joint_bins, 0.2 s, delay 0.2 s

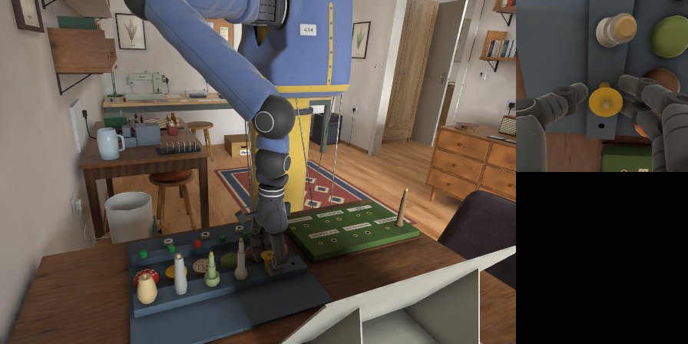R joints 88 51 -124 91 -55 -2 -51, 732 -449 810, -1 1 -100, -100 -1 1, 36, tips 0 -29 176, 15 29 178, -15 29 178. Torso joints 849. Base. Camera 1310 -721 1293, -86 35 -36, 37 93 3

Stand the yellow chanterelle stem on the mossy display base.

128 128 128 128 128 128 128 39 128 130 128 128 126 128 128 126 128 128 128 128 128
